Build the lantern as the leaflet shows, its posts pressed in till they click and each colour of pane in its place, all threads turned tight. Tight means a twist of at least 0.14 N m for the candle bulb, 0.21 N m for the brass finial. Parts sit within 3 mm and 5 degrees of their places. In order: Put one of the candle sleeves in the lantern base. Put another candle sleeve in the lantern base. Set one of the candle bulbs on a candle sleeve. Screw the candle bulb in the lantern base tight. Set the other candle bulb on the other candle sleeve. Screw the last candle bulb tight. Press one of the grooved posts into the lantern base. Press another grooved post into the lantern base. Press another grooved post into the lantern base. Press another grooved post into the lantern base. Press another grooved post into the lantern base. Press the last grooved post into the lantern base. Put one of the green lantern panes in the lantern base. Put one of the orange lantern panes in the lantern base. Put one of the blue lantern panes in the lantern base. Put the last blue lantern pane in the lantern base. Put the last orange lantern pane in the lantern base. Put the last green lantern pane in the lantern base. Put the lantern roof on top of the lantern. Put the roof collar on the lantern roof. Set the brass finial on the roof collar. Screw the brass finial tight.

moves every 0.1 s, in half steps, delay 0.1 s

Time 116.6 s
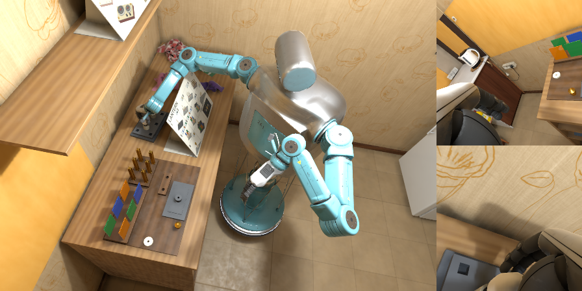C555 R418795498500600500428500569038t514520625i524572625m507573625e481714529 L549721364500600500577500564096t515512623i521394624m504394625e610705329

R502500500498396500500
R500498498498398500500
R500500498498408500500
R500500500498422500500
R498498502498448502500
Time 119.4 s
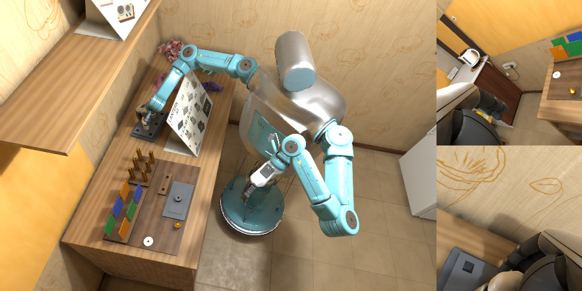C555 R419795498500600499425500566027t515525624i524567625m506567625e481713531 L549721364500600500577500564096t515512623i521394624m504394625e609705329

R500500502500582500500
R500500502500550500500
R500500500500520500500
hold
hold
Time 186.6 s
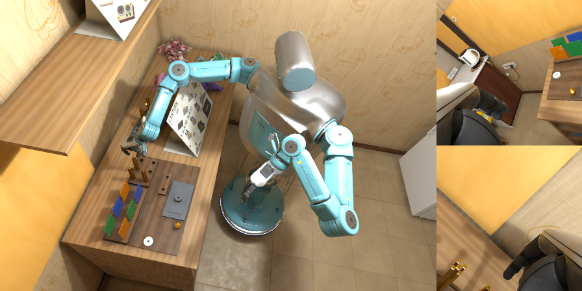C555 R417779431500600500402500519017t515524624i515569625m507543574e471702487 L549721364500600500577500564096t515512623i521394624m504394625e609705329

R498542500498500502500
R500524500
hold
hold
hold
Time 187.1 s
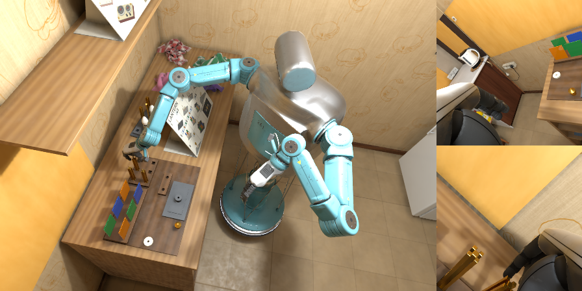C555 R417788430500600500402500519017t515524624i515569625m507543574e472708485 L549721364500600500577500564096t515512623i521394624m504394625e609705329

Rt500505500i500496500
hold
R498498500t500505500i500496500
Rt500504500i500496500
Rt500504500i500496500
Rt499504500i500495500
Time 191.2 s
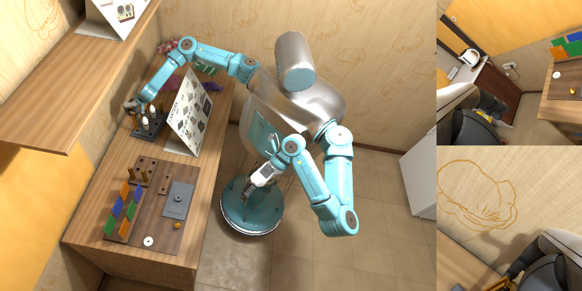C555 R407780493498600501405498530003t515534624i516559625m507545563e480700531 L549721364500600500577500564096t515512623i521394624m504394625e609705329

R500502502500504502500
R500506502
R500508500
R500510500
R500510500
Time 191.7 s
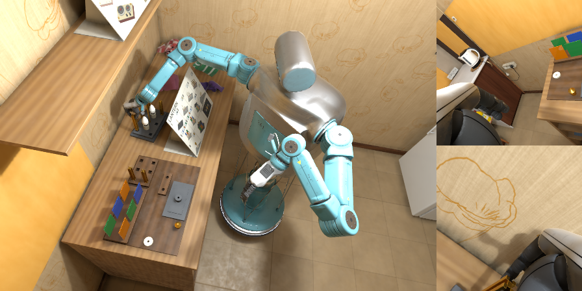C555 R407781493497600501405497532003t515534624i516559625m507545563e479701530 L549721364500600500577500564096t515512623i521394624m504394625e609705329

R500510500
R500508500
R500508502
R500508502
hold
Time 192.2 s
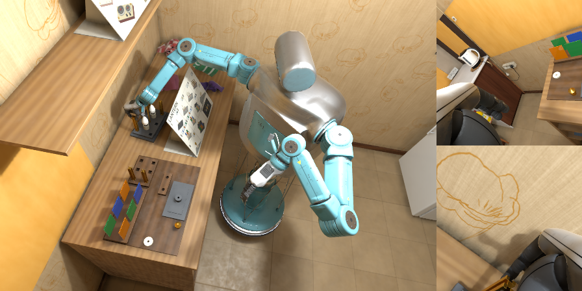C555 R407784493497600501405497531003t515534624i516559625m507545563e479702529 L549721364500600500577500564096t515512623i521394624m504394625e609705329

hold
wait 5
R500508502t502516495i503484494
R500514502t503525490i504476489
R500518500t504526490i505475489
R500520498i503475488
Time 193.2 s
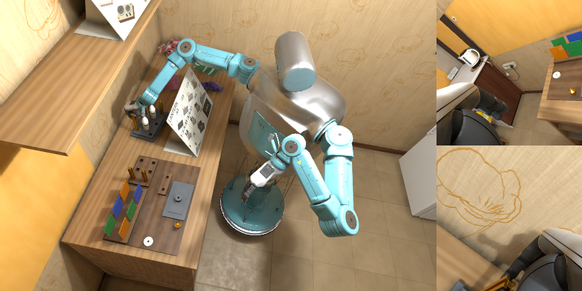C555 R407785494497600501405497532002t515534624i516559625m507545563e479702529 L549721364500600500577500564096t515512623i521394624m504394625e609705329

R502524500500500500500t503525490
R502530502
hold
hold
hold
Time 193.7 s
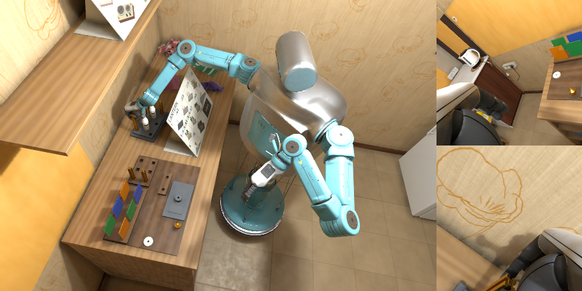C555 R406786493496600500405496532001t515535624i517558625m507544563e478703528 L550721364500600500577500564096t515512623i521394624m504394625e609705329

R502516502
R502506502
R500498502e500494502
R500492500e500488500
R500492500e500492500
hold
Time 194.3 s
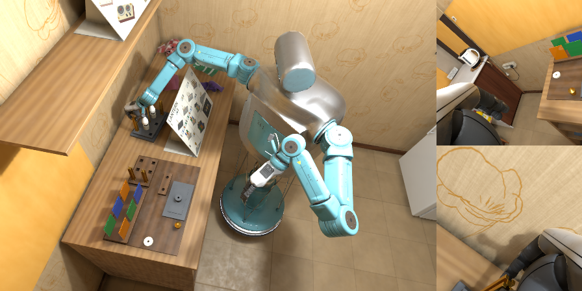C555 R407786493497600501405497532002t516535624i517558625m507545563e479702528 L549721364500600500577500564096t515512623i521394624m504394625e609705329

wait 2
Rt501520492i502481492
Rt500507498i500493498
Rt500499500i500501500
R500490500
R502476500t501499500i501502500
R502462496t500499500i500502500
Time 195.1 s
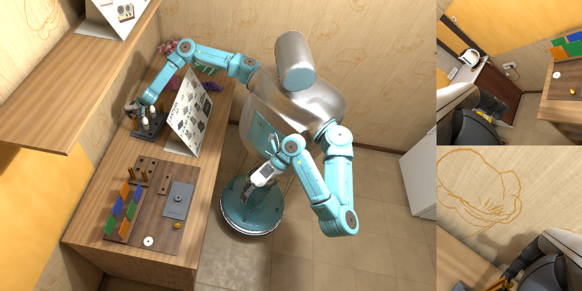C555 R406785493497600501405497532006t515532625i517560625m507545563e479702529 L549721364500600500577500564096t515512623i521394624m504394625e609705329

R506450482500498500500t500494500i500506500m500500502
R514448460500496500500t500492500i499508500m500499506
R522458428500494498500t500494500i499506500m500498507
R528474406i499503500m499499507
R532488394500496498500i499501500m499500505e476488444
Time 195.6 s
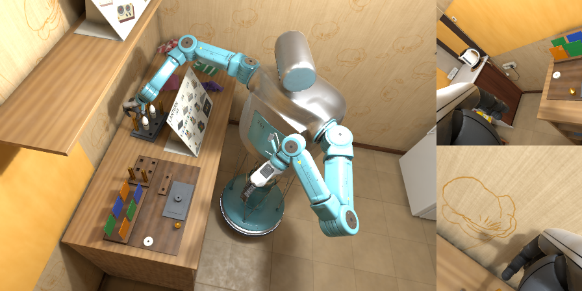C555 R409773485497600500404497529016t516525625i517568625m507543568e479698529 L549721364500600500577500564096t515512623i521394624m504394625e609705329

R534498392500496498500i499501500e474490432
R534500392500496498500e476490426
R534500394500496498500m500501501
R532498392500496498500
R532498392500496498500
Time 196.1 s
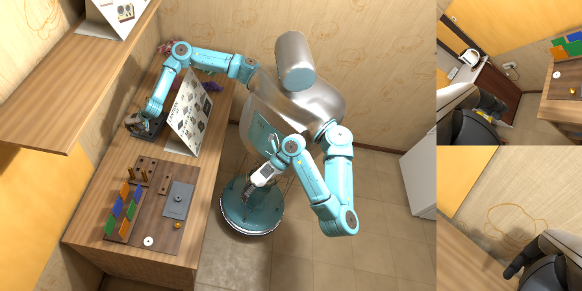C555 R418772458498600500403498526017t515524625i516569625m506543573e473696512 L549721364500600500577500564096t515512623i521394624m504394625e609705329

R532500394498496498500
R532500394498496498500e496502410
R534504394500496500500e502504406
R532508396500494500500e508510408
R530526408e512522416
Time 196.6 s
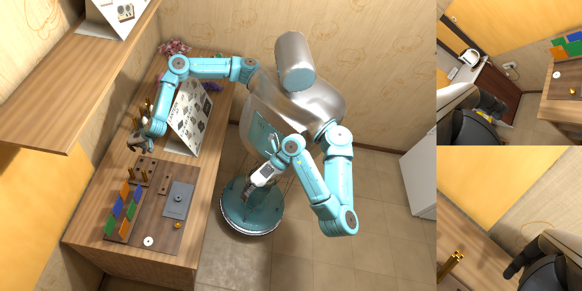C555 R425772432500600500403500523017t515524625i516569625m506544574e471697489 L549721364500600500577500564096t515512623i521394624m504394625e609705329

R522540426498494500500e514528428
R512552456
R504556484
R500552498
R498540500500500500500
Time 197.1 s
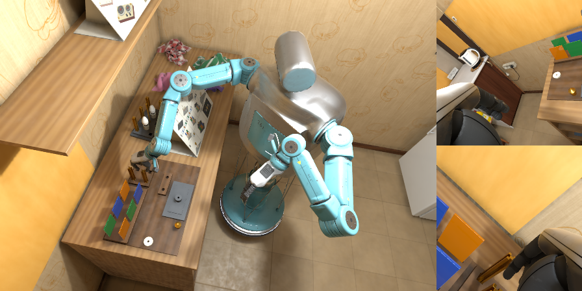C555 R431782414500600500402500519017t515524625i516569625m506544574e474705474 L549721364500600500577500564096t515512623i521394624m504394625e609705329

R498522500
hold
hold
R500500502t500503500i500498500
Rt500506500i500496500
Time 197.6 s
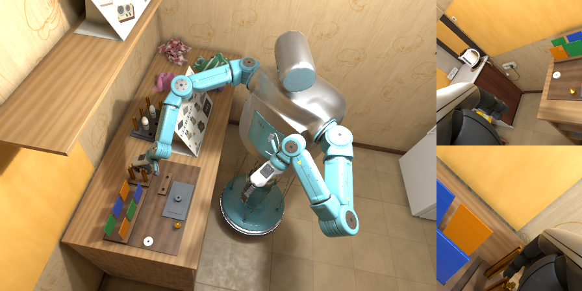C555 R431788414500600500402500519017t515524625i516569625m506544574e475708473 L549721364500600500577500564096t515512623i521394624m504394625e609705329

R500502500
Rt500505500i500496500
Rt500504500i500496500
Rt500504500i500496500
Rt500505500i500495500
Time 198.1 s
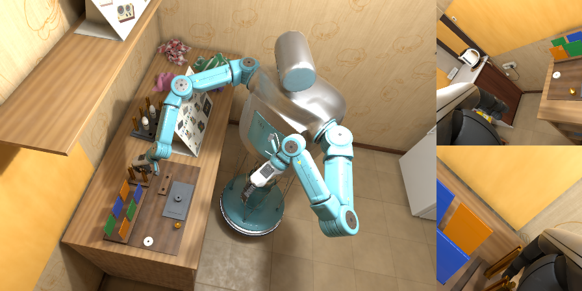C555 R431788414500600500402500519008t516531625i516564625m506544574e475708473 L549721364500600500577500564096t515512623i521394624m504394625e609705329

Rt499505500i500495500
Rt500501500i500499500
Rt500504498i500496498
Rt501508497i501492497m500500497
R500498500t501511496i501490496
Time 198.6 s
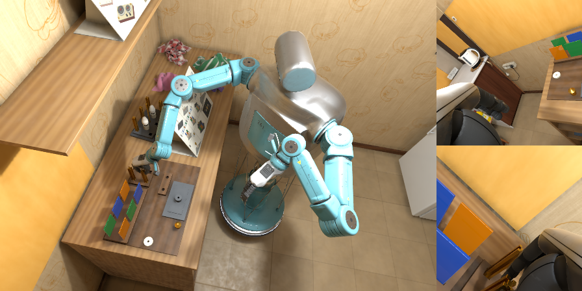C555 R431788414500600500402500519003t515534624i515561625m506544574e475708473 L549721364500600500577500564096t515512623i521394624m504394625e609705329

R500480500t501510497i502491497m500500497
R500462502m500500497
R500444506500506500500m500500497
R500438512500516500500m500500497e494464510
R500442522500526500500e496464508
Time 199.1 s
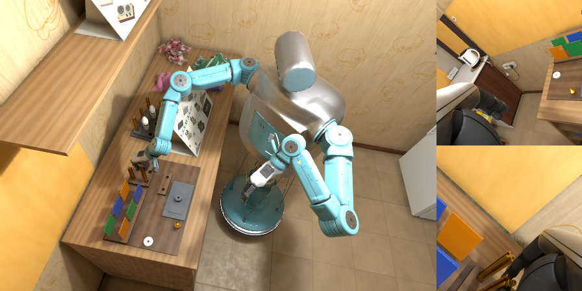C555 R431779415500600500402500522002t515535624i516560625m506544569e474705475 L549721364500600500577500564096t515512623i521394624m504394625e609705329

R500454534502534500500m500500497e498472508
R500464548502540500500
R500472560500540500500
R500478570500540500500m500500497
R500484582500540500500
